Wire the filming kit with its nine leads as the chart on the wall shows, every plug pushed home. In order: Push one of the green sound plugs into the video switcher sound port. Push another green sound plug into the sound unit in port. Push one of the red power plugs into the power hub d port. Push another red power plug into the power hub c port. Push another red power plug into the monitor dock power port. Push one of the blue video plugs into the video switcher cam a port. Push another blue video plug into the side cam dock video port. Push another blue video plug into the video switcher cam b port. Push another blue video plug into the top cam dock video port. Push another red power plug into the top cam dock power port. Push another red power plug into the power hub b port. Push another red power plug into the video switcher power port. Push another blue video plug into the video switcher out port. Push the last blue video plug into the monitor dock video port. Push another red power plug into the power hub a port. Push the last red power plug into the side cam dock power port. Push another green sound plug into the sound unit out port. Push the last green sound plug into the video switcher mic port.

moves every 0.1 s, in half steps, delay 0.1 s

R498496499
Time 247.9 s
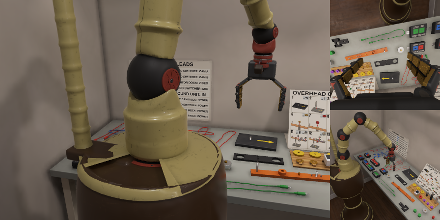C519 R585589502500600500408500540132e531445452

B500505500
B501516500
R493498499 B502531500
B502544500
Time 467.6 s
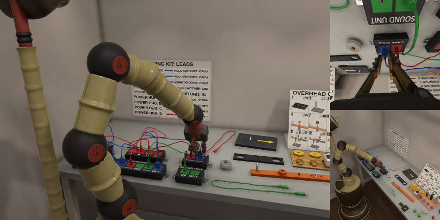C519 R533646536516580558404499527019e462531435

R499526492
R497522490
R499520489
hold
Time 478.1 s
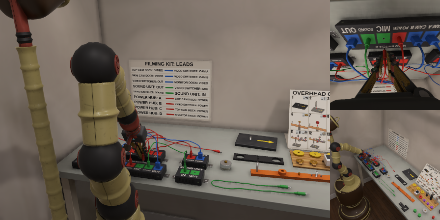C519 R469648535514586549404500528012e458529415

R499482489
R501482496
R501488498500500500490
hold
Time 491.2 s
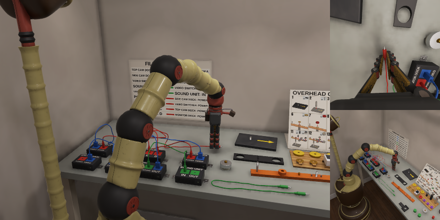C519 R554654567500600500485500401011e498548487

R490394497500520500500
R488396499499522502500
R489396501499524502500
R482398504499524502500
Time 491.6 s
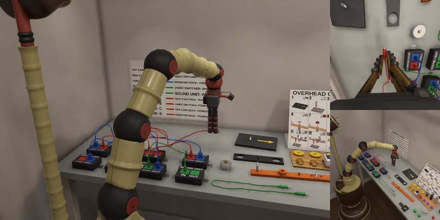C519 R552632567500600501470501405011e494542482

R465412516499524502500
R444432532500526500500
R427464547499524502500
R420486557502522504500
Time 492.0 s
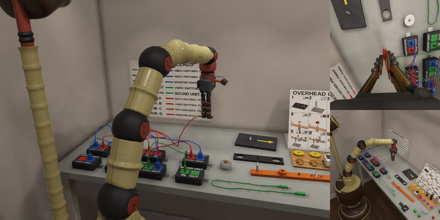C519 R543616572500600501453501412011e490539481

R419498558503522505500
R417496557505522507500
R415496553507522508500
R414498552508522509500
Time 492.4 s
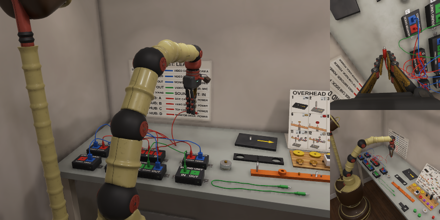C519 R523616585496600503438500422011e484541487

R411496542508522509500
R407496531507524508500
R404496516507524508500
R401496506509522507500
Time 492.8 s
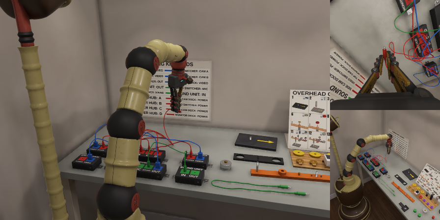C519 R504616593493599508425500434011e477539487

R400494500509520507500
R400494498508522506500
R402496499508522506500
R400496500508522506500
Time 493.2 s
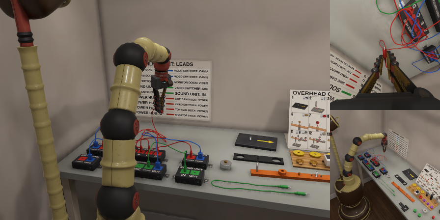C519 R485615593491598515417501445011e470536482

R400496498508522506500
R400496498508522506500
R401494493508522506500
R403494487509522505500
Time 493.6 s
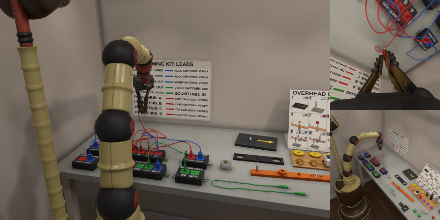C519 R461615594491597523408500461011e461532474

R408496468511522506500
R415496446511522506500
R429492426509522505500
R440494415508522503500
